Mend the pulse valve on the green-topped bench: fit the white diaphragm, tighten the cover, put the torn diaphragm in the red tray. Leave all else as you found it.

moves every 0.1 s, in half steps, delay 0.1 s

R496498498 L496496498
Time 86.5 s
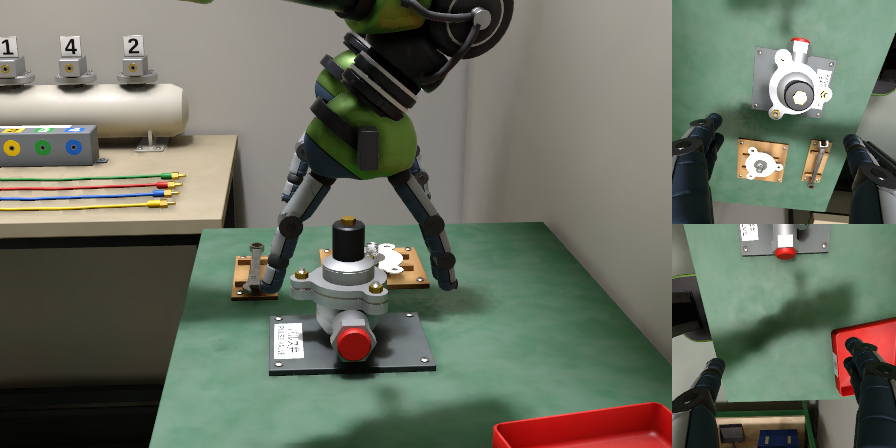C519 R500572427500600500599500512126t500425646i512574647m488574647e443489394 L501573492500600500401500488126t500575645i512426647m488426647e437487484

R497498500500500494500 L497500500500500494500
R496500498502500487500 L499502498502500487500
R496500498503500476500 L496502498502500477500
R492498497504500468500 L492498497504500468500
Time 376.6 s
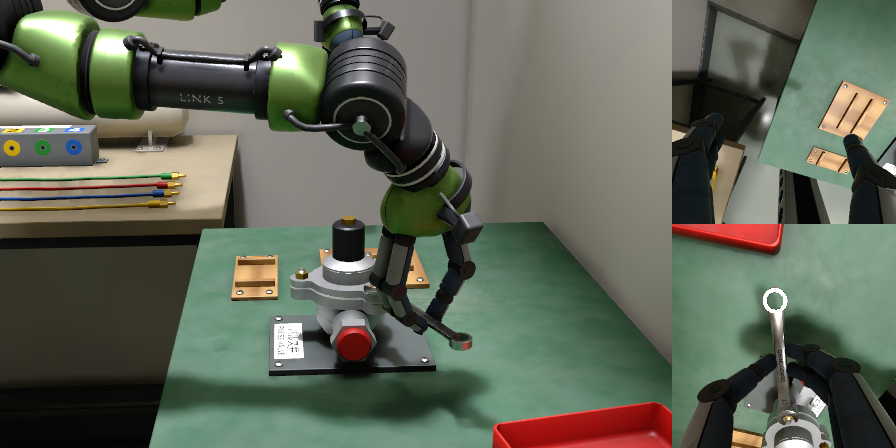C519 R516593451499600502413500450007t500485645i512509646m488509645e417521444 L497569587500600499533499406126t500575645i512427647m488426647e416520561

R511498506501486502500t500524488i500485493m500484493
R511498506500488500500
hold
R504496502500496500500
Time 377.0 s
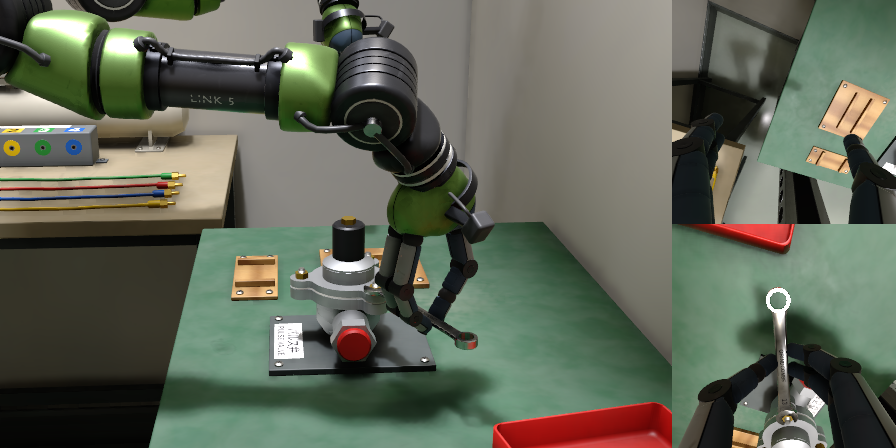C519 R518593452498600502417499444007t500486645i512510646m488510646e420521444 L497568587500600499533499405126t500575645i512427647m488426647e416520561

R504496499
R506496495
R509496489
R514496485
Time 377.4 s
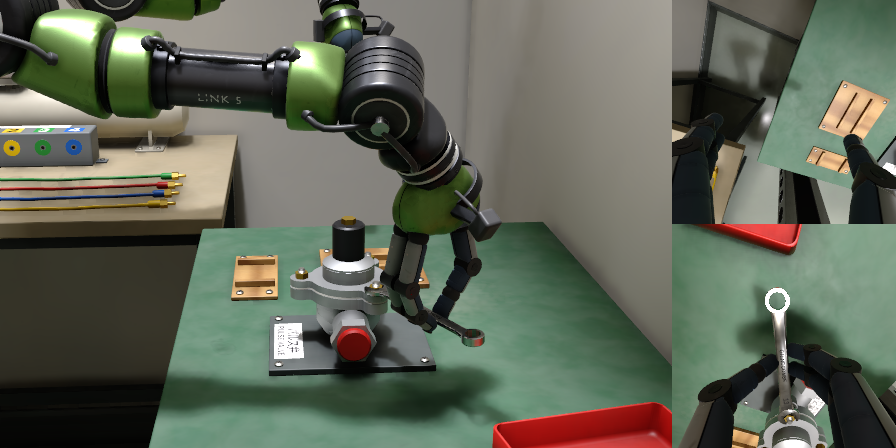C519 R519592452498600502418499443007t500486644i512510646m488510646e421521444 L497569587500600499533499405126t500575645i512427647m488426647e416520561

R519496479
R521494479
R520488480
R514478485
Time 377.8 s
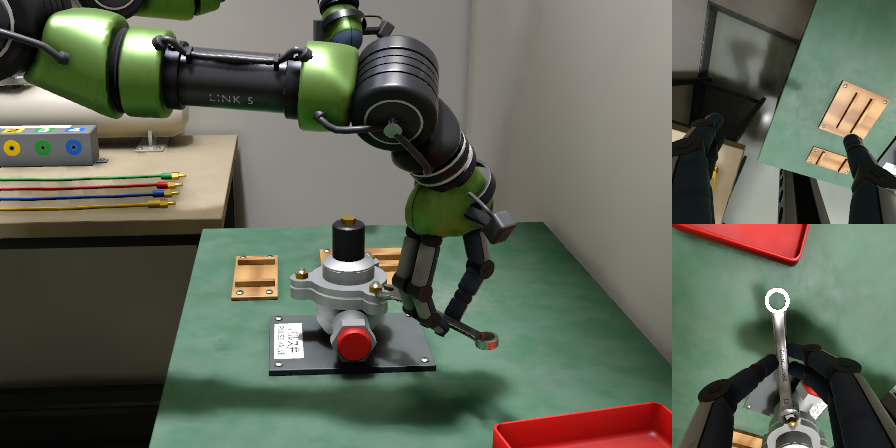C519 R522592449498600503418499443007t500486644i512511646m488510646e425520444 L497569587500600499533499406126t500575645i512427647m488426647e416520561

R508468491
R512466505500492500500
R524476524500478500500
R542486551500460500500
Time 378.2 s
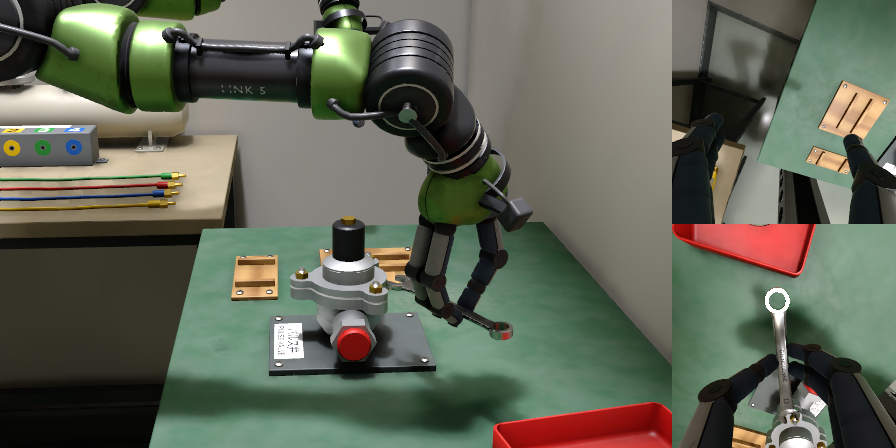C519 R525587448498600502419500441007t500486644i512511646m488510646e427520443 L497568587500600499533499406126t500575645i512427647m488426647e416520561

R560494572500442500500
R572494591502428499500
R569494601502422499500
R555492612503420500500
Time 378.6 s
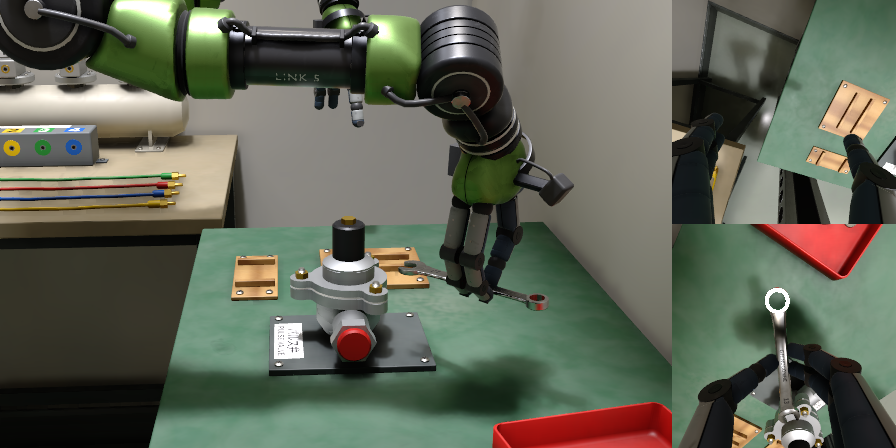C519 R535586461497600501444499417007t500486644i512511646m488510646e444516445 L497569587500600499533500406126t500575645i512427647m488426647e416520561

R533494620503420500500
R515494624503422500500
R502496628502422499500
R489500624502422499500
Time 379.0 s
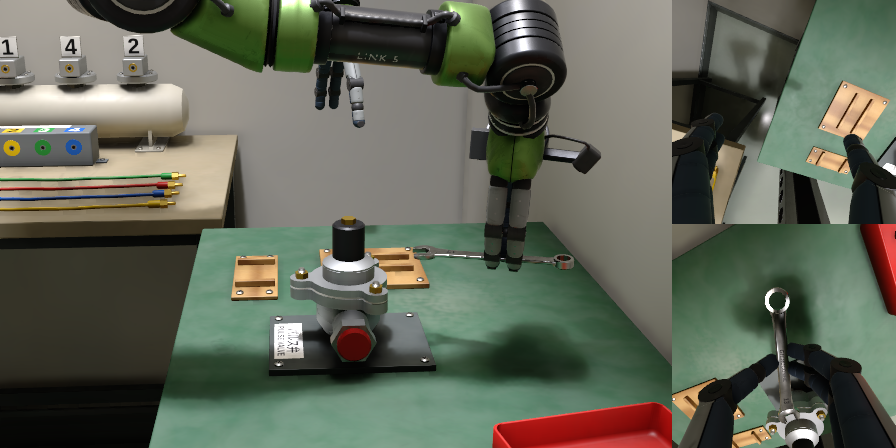C519 R541586481496600500487500401007t500486644i512511646m488510646e458508452 L497569587500600499533500405126t500575645i512427647m488426647e416520561

R469504620500420500500
R451510614501420502500
R440510611501420502500
R438514593503430497500
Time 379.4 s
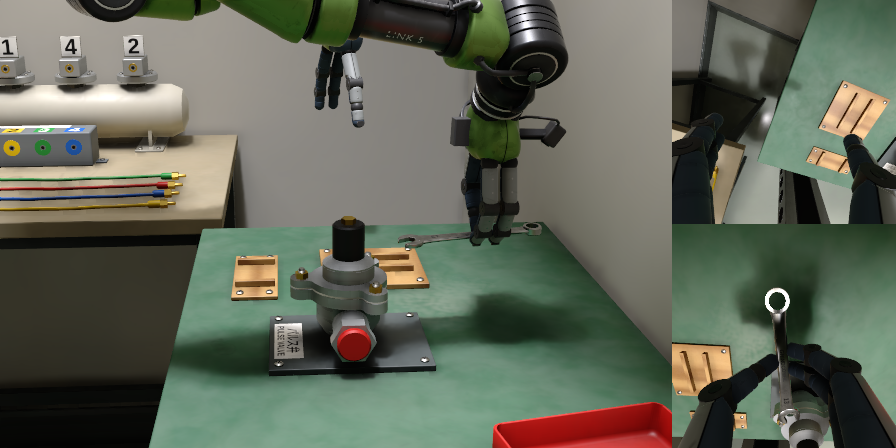C519 R535587502497600498534500406007t500486644i512511646m488510647e465502463 L497569587500600499533499406126t500575645i512427647m488426647e416520561

R446518569506446489500
R462522538506466492500
R478522514501482502500
R490514501497494508500
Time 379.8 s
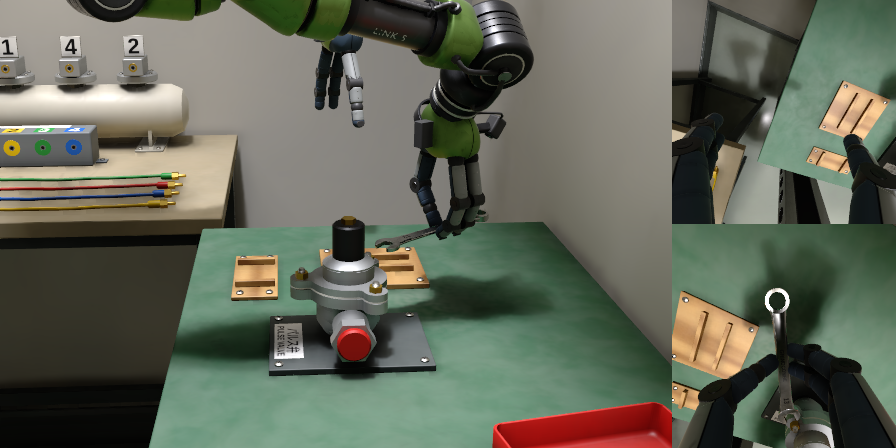C519 R527591513501600500561500421007t500486644i512511646m488510647e464502467 L497569587500600499533499405126t500575645i512427647m488426647e416520561

hold
hold
hold
hold
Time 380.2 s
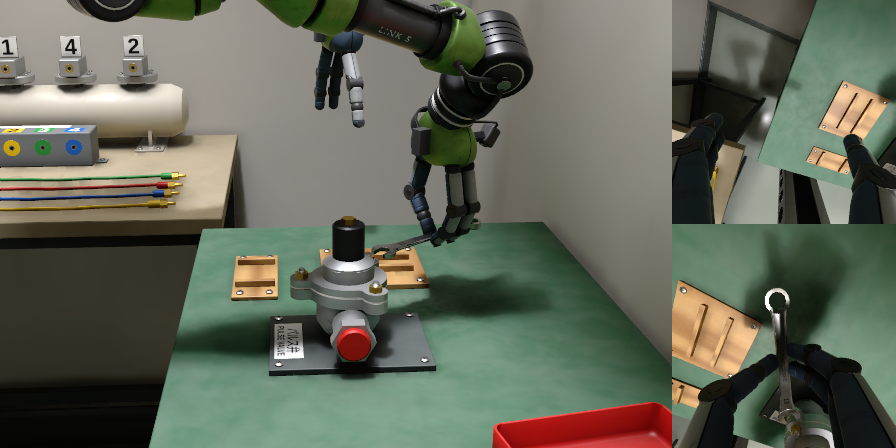C519 R527593513497600498562501421007t500486644i512511646m488510647e467499469 L497569587500600499533499405126t500575645i512427647m488426647e416520561

hold
hold
hold
R498498494498500501500
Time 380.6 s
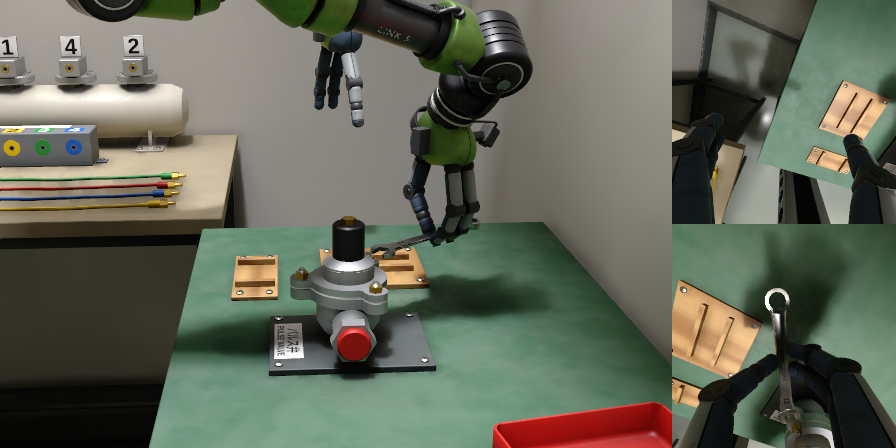C519 R526592513497600498562500421007t500486644i512511646m488510647e467499469 L497569587500600499533499406126t500575645i512427647m488426647e416520561

R496498493
R494496490498500501500
R494496490498500501500
R492496488497500503500t500522490m500482491
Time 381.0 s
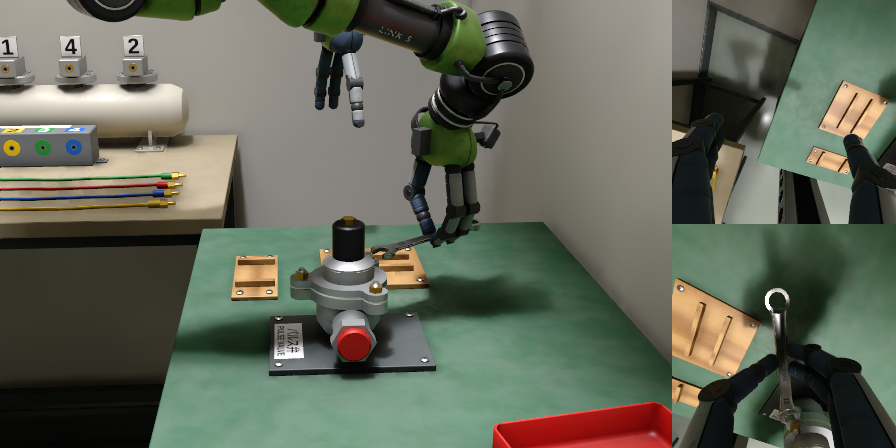C519 R526592512497600498562500421007t500486644i512511646m488510647e467500468 L497569587500600499533499406126t500575645i512427647m488426647e416520561

R492498488
R494498490
R492498491
R492498491
